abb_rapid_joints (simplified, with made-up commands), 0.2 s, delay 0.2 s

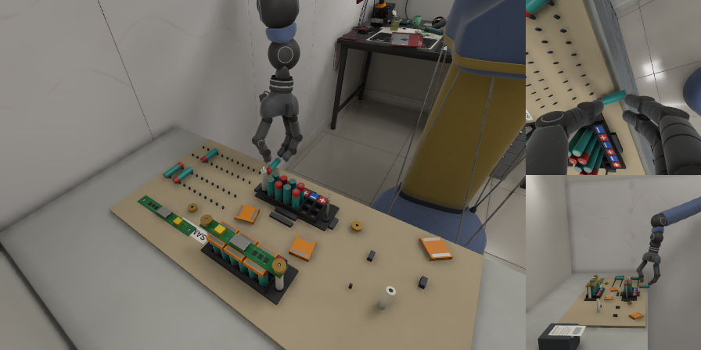R joints 106 84 -121 117 -62 -12 -30, 609 -579 60, 25 2 -97, -83 51 -21, 32, tips 0 -28 176, 15 27 178, -15 27 178. Torso joints 709. Base. Camera 1147 -312 529, -64 -37 -67, -46 88 -5
MoveAbsJ [105.9,84.1,-121.2,116.9,-62.1,-12.2,-29.7], v10, fine, tool0;
g_MoveTo 32.2;
Set_thumb [0.0,-27.7,176.4];
Set_index [15.2,27.3,177.7];
Set_middle [-15.2,26.6,178.0];
Set_torso [709.4];
Set_base [0.0,0.0,0.0];

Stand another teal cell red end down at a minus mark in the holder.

MoveAbsJ [103.5,91.9,-121.2,123.3,-50.7,-23.0,-23.4], v200, fine, tool0;
g_MoveTo 24.9;
Set_thumb [0.0,-25.0,176.4];
Set_index [15.2,24.6,177.7];
Set_middle [-15.2,23.9,178.0];
